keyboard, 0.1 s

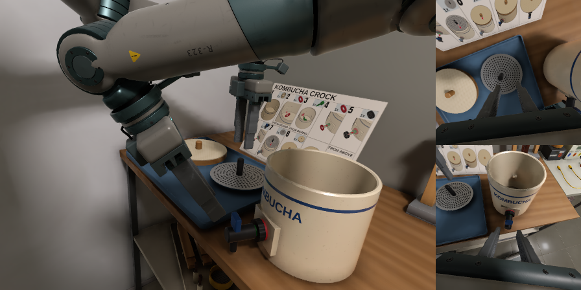R 3 227 348, 53 83 16, 30 0 -96, 45. L 83 218 634, -1 100 -1, 43 0 -90, 43. Base. Camera 355, 2 35 94, 100 -6 0

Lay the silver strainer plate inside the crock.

L> f4 w5 q1
